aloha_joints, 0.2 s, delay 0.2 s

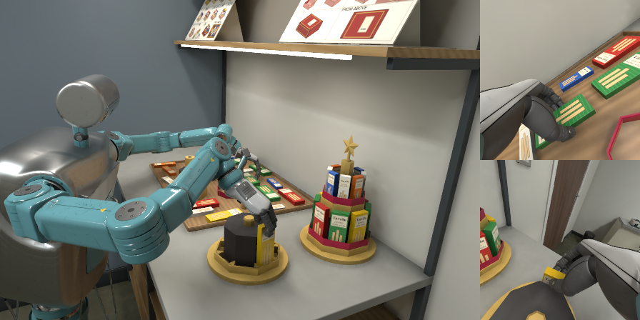R joints 113 34 -80 102 55 -105 125, 638 -183 138, 35 22 -91, 53 -85 -1, 12, tips 15 32 124, 21 57 125, 4 59 125. L joints 79 64 -51 87 61 -69 45, 644 437 22, 7 -17 -98, -93 -38 0, 42, tips 15 -16 125, 21 -74 126, 4 -74 125. Torso joints 161. Base. Camera 527 -943 568, 5 95 -32, 100 -4 3
[1.372, 1.120, -0.895, 1.526, 1.057, -1.199, 0.786, 0.44, 0.015, -0.016, 0.125, 0.021, -0.074, 0.126, 0.004, -0.074, 0.125, 1.974, 0.599, -1.397, 1.774, 0.956, -1.826, 2.175, 0.12, 0.015, 0.032, 0.124, 0.021, 0.057, 0.125, 0.004, 0.059, 0.125, 0.161, 0.000, 0.000, 0.000]

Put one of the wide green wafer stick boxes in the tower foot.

[1.372, 1.120, -0.896, 1.524, 1.059, -1.200, 0.785, 0.27, 0.015, -0.029, 0.122, 0.021, -0.065, 0.124, 0.004, -0.070, 0.124, 1.965, 0.596, -1.407, 1.785, 0.935, -1.826, 2.188, 0.00, 0.015, 0.040, 0.122, 0.021, 0.050, 0.123, 0.004, 0.057, 0.124, 0.160, 0.000, 0.000, 0.000]
